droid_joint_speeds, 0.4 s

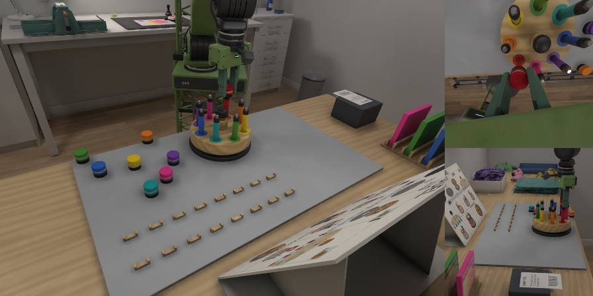R joints -11 24 120 0 36 146, 678 118 138, 0 0 -100, 70 -72 0, 30. Torso joints 575. Base. Camera 1386 93 442, -82 3 -57, -1 100 6

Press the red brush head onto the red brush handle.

[0.00, 0.01, 0.01, 0.00, -0.02, 0.00, 1.00, 0.000, 0.000, 0.000, 0.000]
